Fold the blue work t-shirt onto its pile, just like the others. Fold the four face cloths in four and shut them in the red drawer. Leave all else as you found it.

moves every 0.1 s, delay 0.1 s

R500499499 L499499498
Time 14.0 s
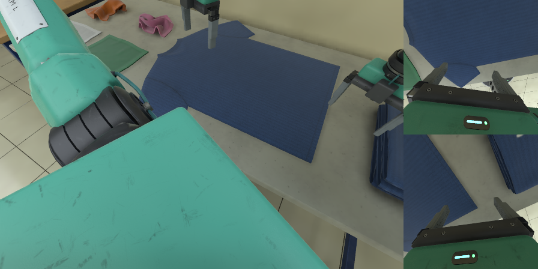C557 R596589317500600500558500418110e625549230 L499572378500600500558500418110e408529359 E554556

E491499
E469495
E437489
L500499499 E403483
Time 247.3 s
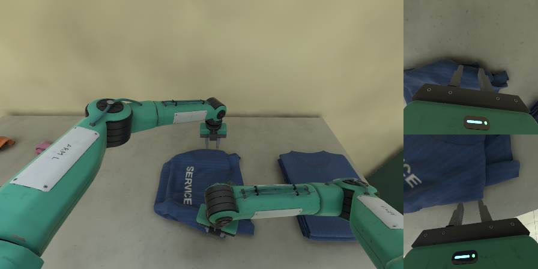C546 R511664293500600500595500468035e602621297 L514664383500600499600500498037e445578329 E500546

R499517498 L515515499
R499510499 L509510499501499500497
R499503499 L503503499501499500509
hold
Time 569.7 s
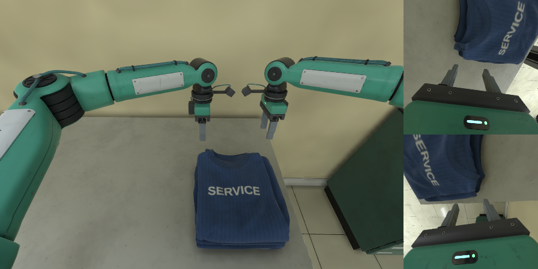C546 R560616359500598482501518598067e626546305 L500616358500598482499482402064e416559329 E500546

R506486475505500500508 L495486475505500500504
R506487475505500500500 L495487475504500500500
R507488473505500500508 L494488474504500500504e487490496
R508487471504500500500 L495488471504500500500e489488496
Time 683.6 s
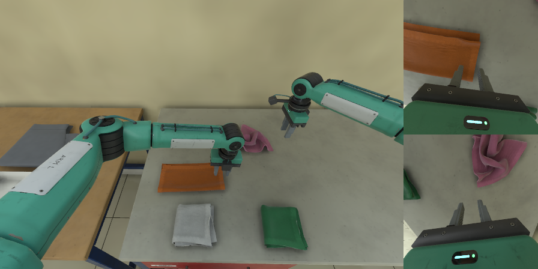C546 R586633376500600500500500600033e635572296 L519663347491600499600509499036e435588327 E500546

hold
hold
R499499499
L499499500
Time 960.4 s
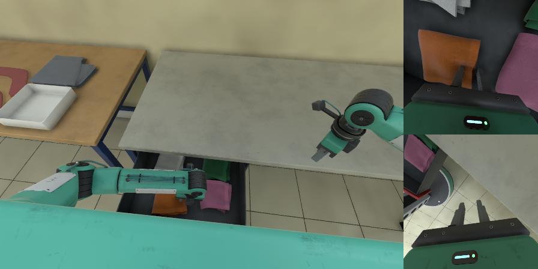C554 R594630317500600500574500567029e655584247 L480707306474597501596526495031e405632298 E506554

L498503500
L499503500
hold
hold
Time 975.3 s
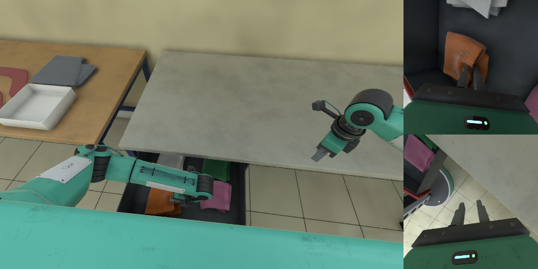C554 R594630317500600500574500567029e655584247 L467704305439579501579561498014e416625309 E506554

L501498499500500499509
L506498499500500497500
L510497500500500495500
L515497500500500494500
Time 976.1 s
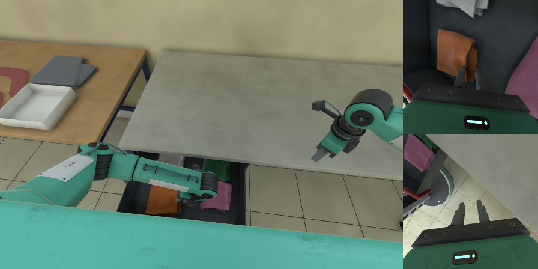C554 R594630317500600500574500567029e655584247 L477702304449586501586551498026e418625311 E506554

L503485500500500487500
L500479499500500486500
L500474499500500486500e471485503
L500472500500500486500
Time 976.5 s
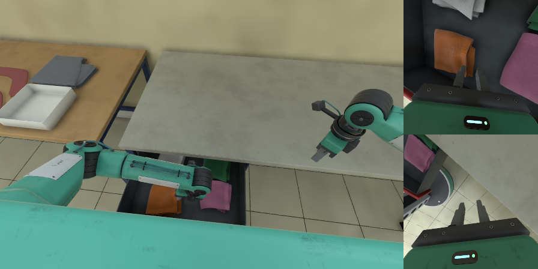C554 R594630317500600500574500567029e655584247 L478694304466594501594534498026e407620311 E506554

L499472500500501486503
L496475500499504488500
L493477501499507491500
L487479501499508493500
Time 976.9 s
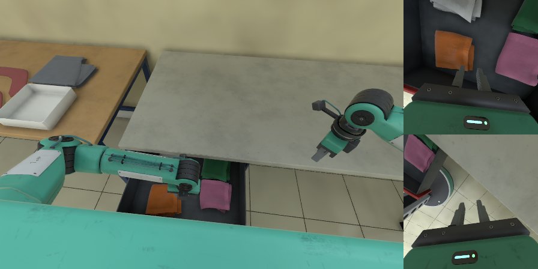C554 R594630317500600500574500567029e655584247 L478684305482598501598518494029e398615311 E506554

L482480502499509493500
L476480503499509493500
L472480503499509493500e461472489
L469481504499509493500e458469485
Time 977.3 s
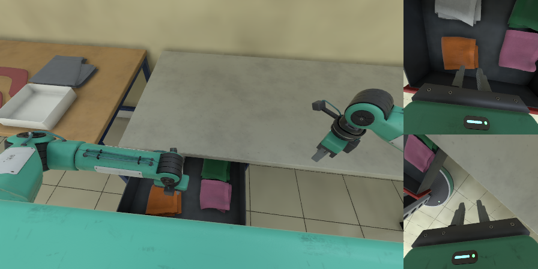C554 R594630317500600500574500567029e655584247 L468675306493600501598507479029e381604307 E506554

L469483504499508493500e460470482
L479489503499505496500
hold
hold
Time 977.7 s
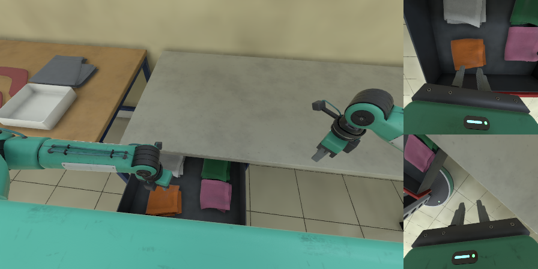C554 R595630317500600500574500567029e656584247 L460670308500600500596500471029e370596303 E506554

hold
L500501500504505501500
L500501500508511502500
L500501500509513502500
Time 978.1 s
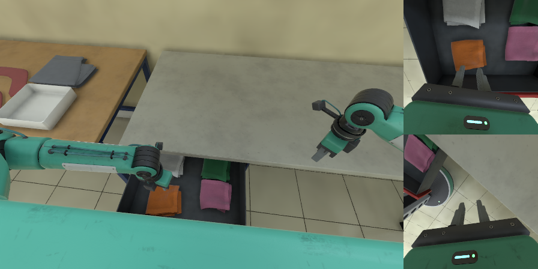C554 R594630317500600500574500567029e655584247 L460670308498600505593503464029e371596303 E506554

L500501500509513502500
L500501501510513502500
L501501500510514502500
L501500500510514502500
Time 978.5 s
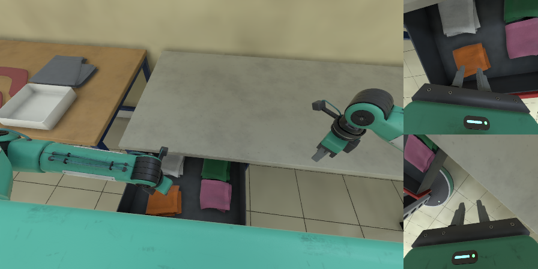C554 R594630317500600500574500567029e655584247 L461671308498598519585512448029e371597303 E506554

L500500499510513503500
L500500499510513502500
L501500499509513502500
L501500499509513502500e501499502
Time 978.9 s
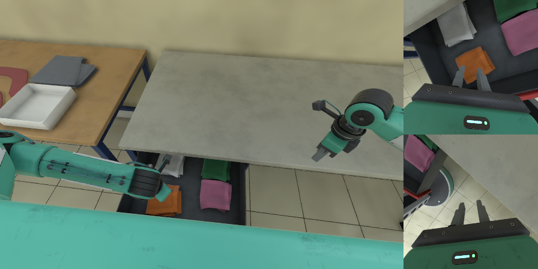C554 R594630317500600500574500567029e655584247 L461671308500594533573523435029e372598303 E506554

L501500499510513502500
L501499500510514502500
L500499499509513503500
L500499498510512505500
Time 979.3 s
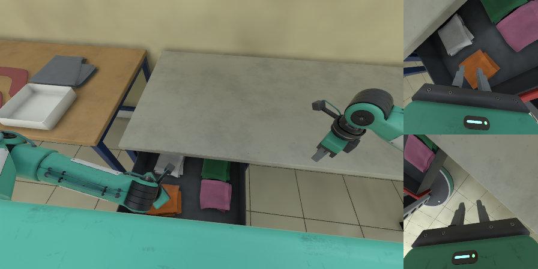C554 R594630317500600500574500567029e655584247 L461671308504590544560533427029e372598303 E506554

L501499497510511507500
L501497496510511508500
L500496494510510508500
L500495492511510509500e512508507
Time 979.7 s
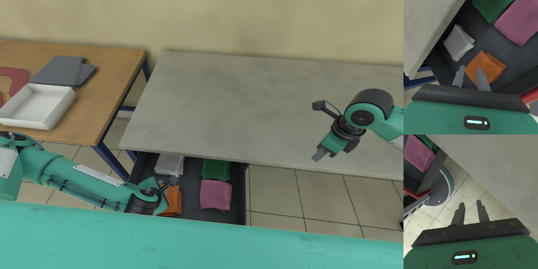C554 R594630317500600500574500567029e655584247 L462670307503582557542551425029e376602304 E506554

L500494490511510509500e514508508
L501494489510511508500e513508505
L500494487510511508500e508513497
L500494486510510509500e503518490
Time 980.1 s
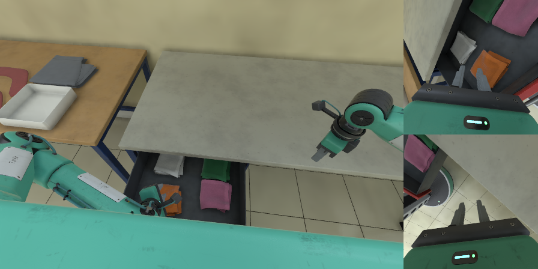C554 R594630317500600500574500567029e655584247 L462669303503574567525564428029e380605306 E506554

L499495484510510509500e502519486
L500495484510510508500e501518485
L500496484511511508500e500517484
L500497483511511508500e499517483
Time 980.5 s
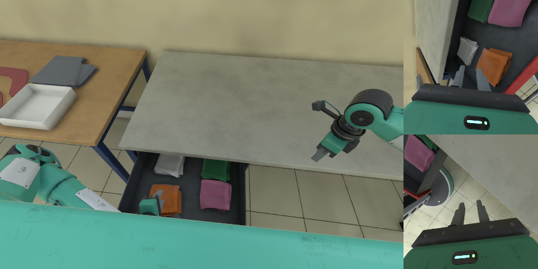C554 R594630317500600500574500567029e655584247 L462666297506563578504578437029e381614300 E506554

L499498481510510508500e497516480
L499499476506506505500e494518473
L498500470e491520464
L498502463501500500500e489523453
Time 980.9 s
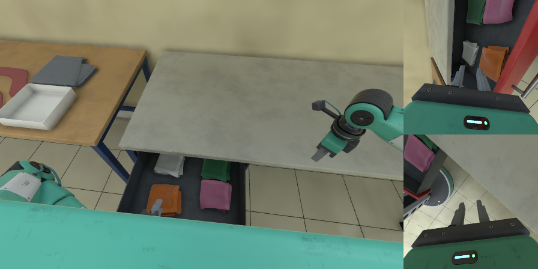C554 R594630317500600500574500567029e655584247 L462666287509556582492583444029e379622288 E506554

L497503458e488522445
L497504456501500500500e489519445
L497504458e492514449
L499505465501500499500e494510457
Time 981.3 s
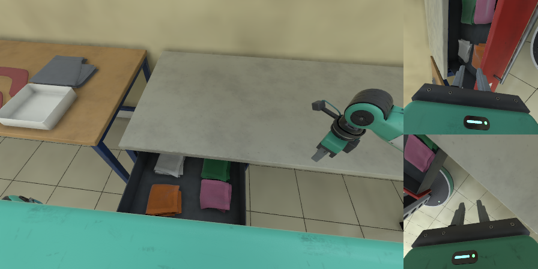C554 R594630317500600500574500567029e655584248 L461668270509555583492583445029e374630266 E506554

L499507473e495505465
L500511482497500500500e495502473
L501516488493500501500e494499479
L502522493491500500500e495498484
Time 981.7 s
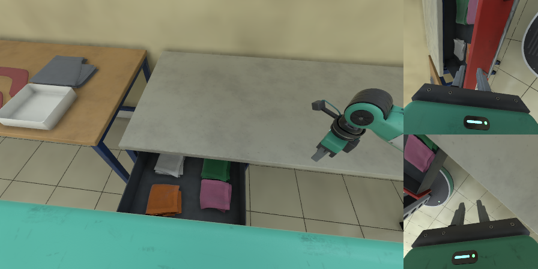C554 R594630318500600500574500567029e655585248 L461672262509559581492581442029e372631254 E506554

L502527494491501500500e497499492
L501529495491501500500e500500499
L501527496491500500500e501501503
L500522499493500500500e501500505
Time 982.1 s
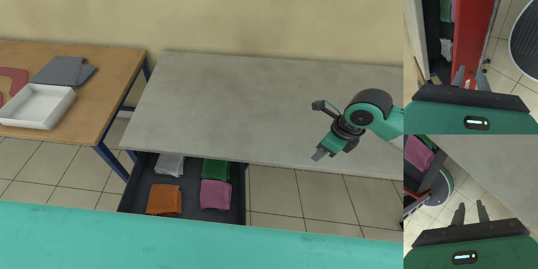C554 R594630318500600500574500567029e655585248 L462684260509568572491573432029e372631252 E506554

L500518501494501500500
L500516503495501501500
L500514504496500501500
L500508503497500500500
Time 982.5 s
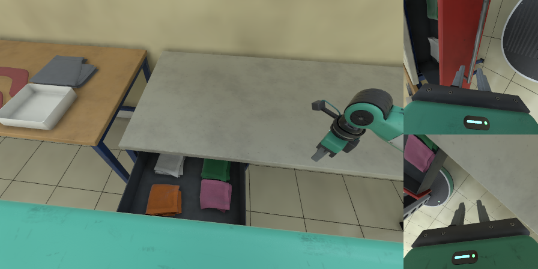C554 R594630318500600500574500567029e655585248 L462691261509574567490568427029e372631254 E506554

hold
hold
L500500499
hold
L500503502
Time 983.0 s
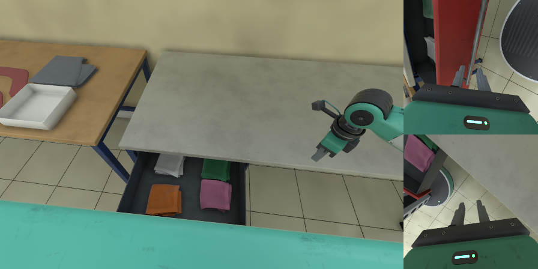C554 R594630318500600500574500567029e655585248 L462692262509574566490567426029e372631254 E506554

L500507506500500500497
L500509507
L500508507
L500507506
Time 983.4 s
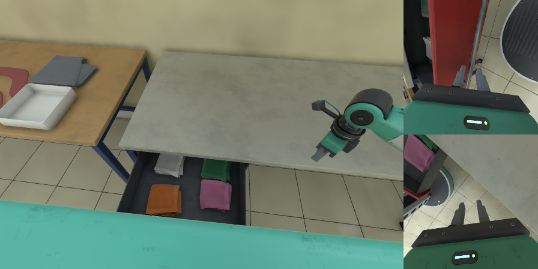C554 R594630318500600500574500567029e655585248 L462695264509575566490567426026e372631255 E506554

L501507506501500500496
L501506505
L500505505500500500500
L500503503
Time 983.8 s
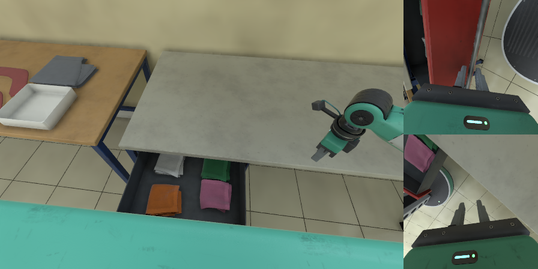C554 R594630318500600500574500567029e655585248 L463698267509574567490567427022e373632256 E506554

hold
L500500499
L500500499500500500493
hold
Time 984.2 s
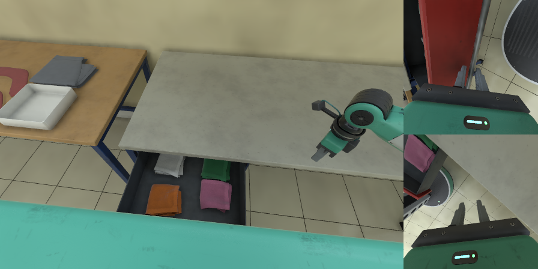C554 R594630317500600500574500567029e655585248 L463698267509574566490567426022e373632257 E506554

hold
L499499499
L499499499500500500494
hold
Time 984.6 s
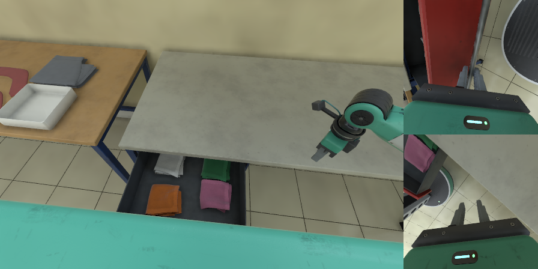C554 R594630317500600500574500567029e655585248 L463698267509574566490567426012e373632257 E506554

hold
hold
L499499499500500500494
L499499499500500499494
L499499499500500499494
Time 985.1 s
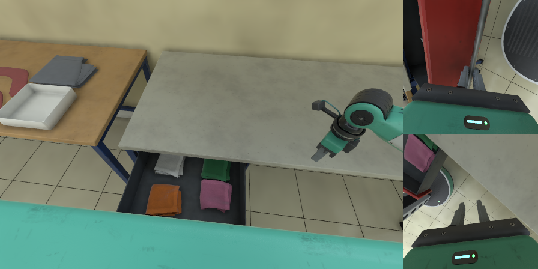C554 R594630317500600500574500567029e655585248 L463698267509574566490567426012e373632257 E506554

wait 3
L500499500
L500499502
L500499505
L501499509
L501500513
L501500516
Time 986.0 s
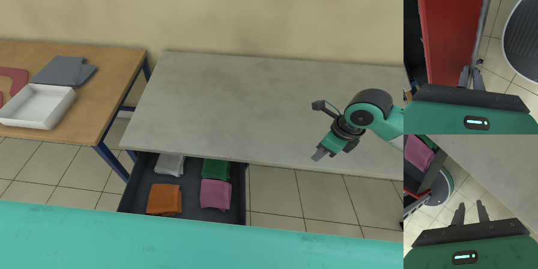C554 R594630318500600500574500567029e655585248 L463698268509575566490567426012e373632257 E506554

L502499519
L502499522
L503499525
L503499527
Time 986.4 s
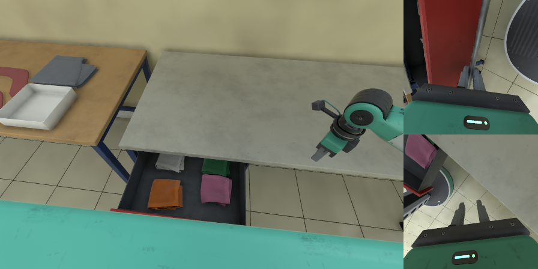C554 R594630318500600500574500567029e655585248 L464698276509575566490566426012e373631261 E506554

L503499530
L503499531
L503499532
L503499531
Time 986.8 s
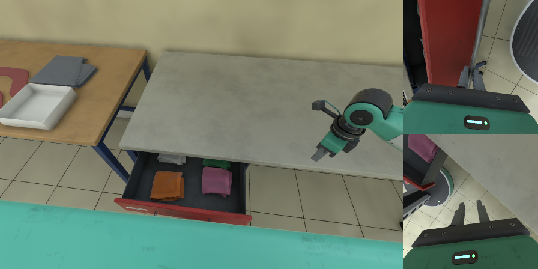C554 R594630318500600500574500567029e655585248 L465698286509575565490566425012e374630266 E506554

L503499531
L503499530
L503499529
L503499529
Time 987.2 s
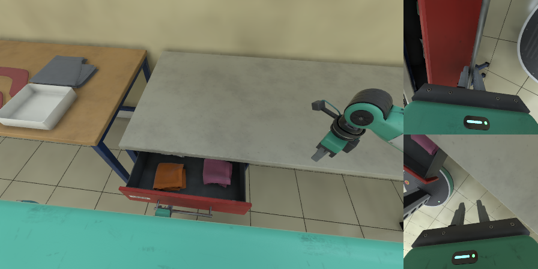C554 R594630318500600500574500567029e655585248 L467698297509575565490566425012e375629270 E506554

L503499529
L503499530
L503499531
L503499531
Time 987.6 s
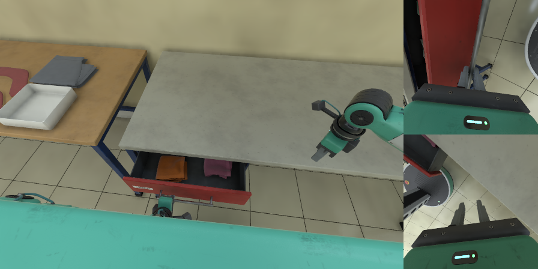C554 R594630318500600500574500567029e655585248 L468698306509575565490566425012e375628274 E506554

L503499531
L503499530
L503499528
L503499525
